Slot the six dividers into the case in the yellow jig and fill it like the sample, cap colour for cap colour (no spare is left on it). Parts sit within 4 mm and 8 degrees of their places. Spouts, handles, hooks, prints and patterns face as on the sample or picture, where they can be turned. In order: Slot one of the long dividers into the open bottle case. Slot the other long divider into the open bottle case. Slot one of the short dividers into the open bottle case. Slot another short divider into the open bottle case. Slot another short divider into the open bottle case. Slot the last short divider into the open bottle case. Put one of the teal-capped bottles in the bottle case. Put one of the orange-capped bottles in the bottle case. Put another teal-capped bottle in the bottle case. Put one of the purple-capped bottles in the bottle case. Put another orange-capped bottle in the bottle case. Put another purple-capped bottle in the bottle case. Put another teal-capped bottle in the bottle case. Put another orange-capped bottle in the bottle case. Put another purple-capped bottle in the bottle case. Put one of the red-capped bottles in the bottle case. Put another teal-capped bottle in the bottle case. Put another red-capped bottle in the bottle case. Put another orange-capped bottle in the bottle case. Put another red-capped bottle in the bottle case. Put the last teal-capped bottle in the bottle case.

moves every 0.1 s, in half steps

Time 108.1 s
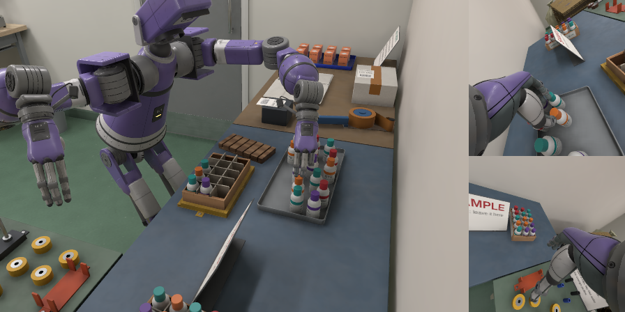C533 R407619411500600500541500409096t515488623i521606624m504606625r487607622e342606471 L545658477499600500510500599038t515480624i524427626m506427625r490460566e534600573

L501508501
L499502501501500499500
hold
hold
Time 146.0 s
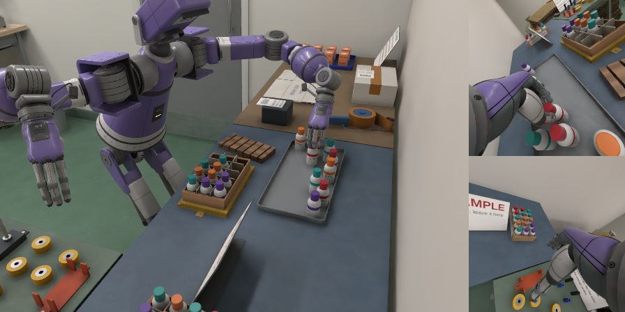C533 R407619411500600500541500409096t515488623i521606624m504606625r487607622e342605472 L565666529500600500535500594020t515473625i524438625m506438625r490460566e537604611

L500500500i500504500m500499500
L500486500i500504500
L497468500t500495499i499500500m500501500
L479448496t500490498i499501499m500503499r500499498e496470513
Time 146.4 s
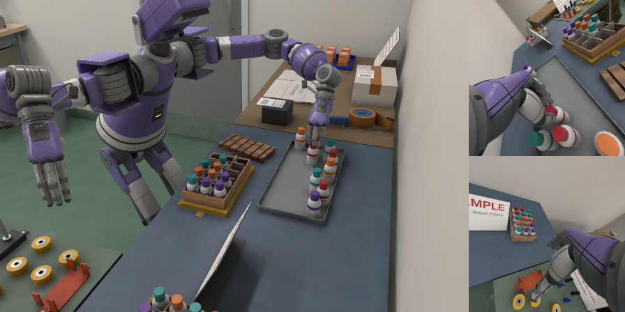C533 R407620411500600500541500409096t515488623i521606624m504606625r487607622e342605472 L565662529500600500535500594017t515472624i524441625m506438625r490460566e537603611

L457436492500504500500t500491498i499501499r500500497e493462518
L431442485500512500500t500494499i500503499m500503499r500500497
L412458481500520500500t500503502i501500501m500501501r500500502
L438478487t500501502i501502501m500503501
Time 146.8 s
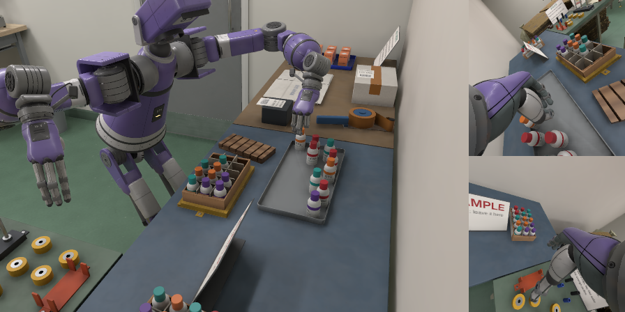C533 R406619411500600500541500409096t515488623i521606624m504606625r487607622e342606471 L552651526501600500542500591008t515465623i523442625m506441624r490460564e536596614

L479494496501506501500t500499501i500502501m500503501
Lt500495500i500505500m500505500
L500500500t500494500i500506500m500505500
Li500505500m500505500
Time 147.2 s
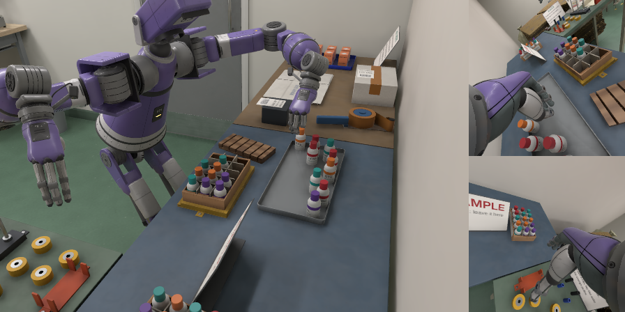C533 R407619411500600500541500409096t515488623i521606624m504606625r487607622e342606471 L549651526500600500545500590000t515462625i524447626m506446626r490459566e536596614

L500500500t500499500i500501500m500499500
L507502501t500507500i500488501m500491500
L516506504500498500500t499513500i501484500m500485500
L526506505500496500500t500517500i500482500m500482500
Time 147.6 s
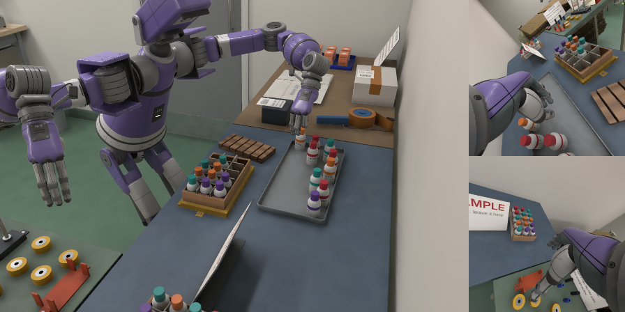C533 R407619411500600500541500409096t515488623i521606624m504606625r487607622e342606471 L551651526500600500544500590018t515469625i524436626m507437625r490459566e536596614

L533508507500494500500i499488499
L533508507500492500500t500507500
L531510508500492500500
L533510507500492500500i500499500
